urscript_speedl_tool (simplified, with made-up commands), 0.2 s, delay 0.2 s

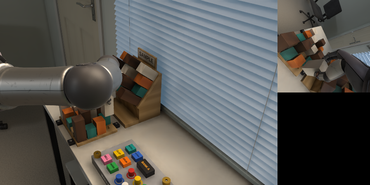R -120 520 825, 20 97 13, -53 0 85, 31, tips 13 16 104, 20 60 105, 5 60 105, -9 36 47. Base. Camera 1390, 0 51 86, 100 0 0

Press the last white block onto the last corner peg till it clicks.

speedl(in_tool([0.000, 0.002, -0.001, 0.00, 0.00, 0.00]), a=5)
rq_move(204)
set_thumb([0.000, 0.000, 0.000])
set_index([0.000, 0.000, 0.000])
set_middle([0.000, 0.000, 0.000])
set_ring([0.000, 0.000, 0.000])
set_base([0.000, 0.000, 0.00])
